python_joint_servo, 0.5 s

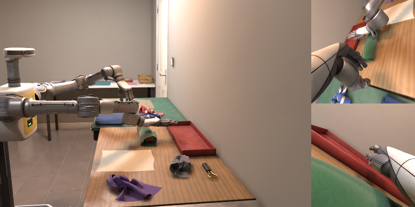R joints 89 27 -86 63 -155 50 -92, 878 -3 30, 53 1 -85, 85 2 53, 39, tips 30 105 101, 29 155 105, 5 166 110, -19 156 105. L joints 66 70 -41 108 95 -72 3, 655 263 174, 0 0 -100, -65 76 0, 31, tips 15 -27 134, 25 -74 135, 7 -74 135, -11 -74 131. Torso joints 553. Base. Camera 651 -1626 571, 11 97 -21, 99 -11 1
right.servo_j([1.554, 0.471, -1.506, 1.104, -2.697, 0.874, -1.613])
right.gripper.move(0.039)
right.move_thumb(0.030, 0.105, 0.101)
right.move_index(0.029, 0.155, 0.105)
right.move_middle(0.005, 0.166, 0.110)
right.move_ring(-0.019, 0.156, 0.105)
left.servo_j([1.154, 1.228, -0.707, 1.882, 1.650, -1.259, 0.046])
left.gripper.move(0.031)
left.move_thumb(0.015, -0.027, 0.134)
left.move_index(0.025, -0.074, 0.135)
left.move_middle(0.007, -0.074, 0.135)
left.move_ring(-0.011, -0.074, 0.131)
torso.move(0.553)
base.move(0.000, 0.000, 0.000)

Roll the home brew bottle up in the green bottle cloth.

right.servo_j([1.573, 0.560, -1.515, 1.368, -2.724, 1.035, -1.526])
right.move_thumb(0.030, 0.105, 0.100)
left.move_index(0.025, -0.074, 0.136)
